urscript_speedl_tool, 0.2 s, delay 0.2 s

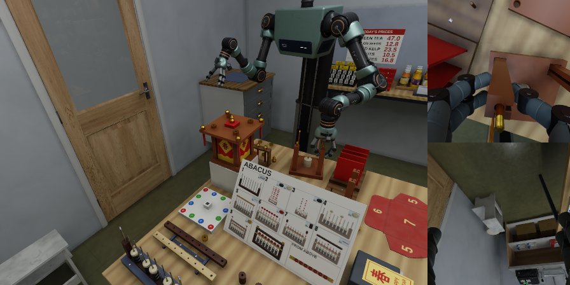R -36 417 1400, -47 83 -32, 56 0 -83, 126, tips 0 -75 146, 12 74 147, -12 74 147. L 459 658 921, 0 100 -3, -94 1 33, 17, tips 0 18 145, 12 -15 147, -12 -17 146. Base. Camera 795, -4 52 86, 100 8 0

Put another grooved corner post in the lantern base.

speedl(in_tool([0.000, 0.000, 0.000, 0.00, 0.00, 0.00]), a=5) # right
rq_move(0) # right
set_thumb([0.000, 0.000, 0.000]) # right
set_index([0.000, 0.000, 0.000]) # right
set_middle([0.000, 0.000, 0.000]) # right
speedl(in_tool([0.002, -0.002, -0.003, 0.00, 0.00, 0.00]), a=5) # left
rq_move(212) # left
set_thumb([0.000, 0.029, 0.005]) # left
set_index([0.000, -0.032, 0.004]) # left
set_middle([0.000, -0.029, 0.003]) # left
set_base([0.000, 0.000, 0.00])
